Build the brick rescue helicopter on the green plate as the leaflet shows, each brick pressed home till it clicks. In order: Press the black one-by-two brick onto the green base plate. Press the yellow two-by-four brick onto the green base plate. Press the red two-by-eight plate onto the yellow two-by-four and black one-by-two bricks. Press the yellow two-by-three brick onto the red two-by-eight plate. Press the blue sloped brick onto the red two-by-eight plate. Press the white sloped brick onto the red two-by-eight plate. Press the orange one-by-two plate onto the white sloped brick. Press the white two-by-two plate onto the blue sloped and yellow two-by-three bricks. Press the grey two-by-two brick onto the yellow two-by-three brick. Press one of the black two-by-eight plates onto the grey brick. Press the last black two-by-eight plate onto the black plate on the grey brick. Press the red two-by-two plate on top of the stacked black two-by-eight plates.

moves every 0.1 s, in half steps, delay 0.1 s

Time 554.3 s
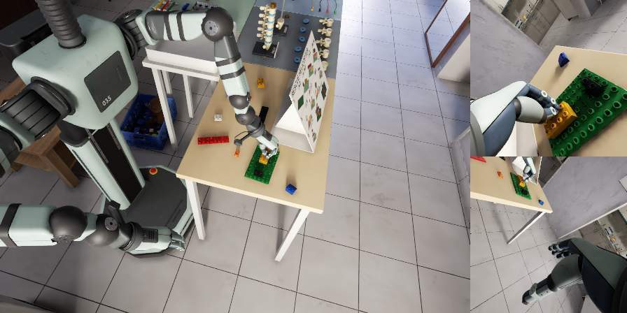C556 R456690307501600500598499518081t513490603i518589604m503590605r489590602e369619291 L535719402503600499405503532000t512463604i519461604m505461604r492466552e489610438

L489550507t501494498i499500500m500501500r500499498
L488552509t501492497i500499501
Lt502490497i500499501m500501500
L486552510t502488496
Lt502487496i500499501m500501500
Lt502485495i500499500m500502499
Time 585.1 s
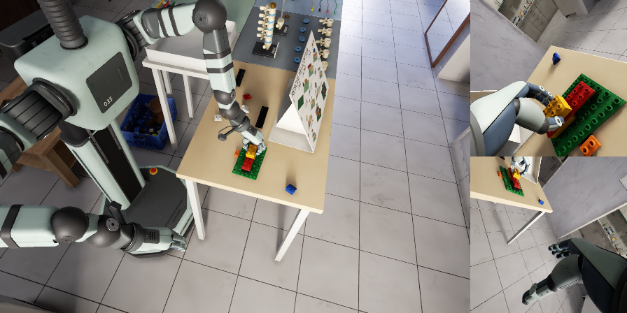C556 R457690307500600500598500518081t513490603i518589604m503590605r489590602e368620291 L521714404500600501405499530026t513481604i520442605m505442605r492464547e483600433

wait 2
L499502502
L497506501498502499500
L497508501
L499506502
hold
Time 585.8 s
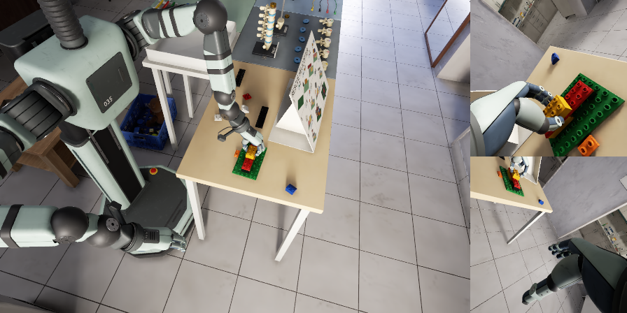C556 R457690307500600500598500518081t513490603i518589604m503590605r489590602e368620291 L520716404500600501405500531026t513481604i520442605m505442605r492464547e484601433

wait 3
L499504502t503475492i498512497m499512495
L499508502t505465485i497518494m499517492
L499512504t505463484m499518492
L499514504t505463483i498519494
L499518504t505463483
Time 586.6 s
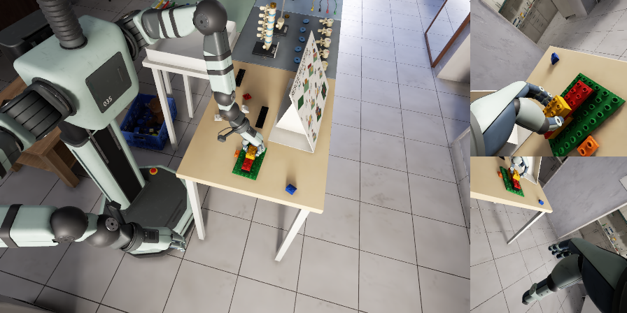C556 R456690307501600500598499518081t513490603i518589604m503590605r489590602e368620291 L520716404501600500405500531025t513481604i519443605m505443605r492464547e484602433

L499520504
L501520504
L499522504
L499526504
L499528504
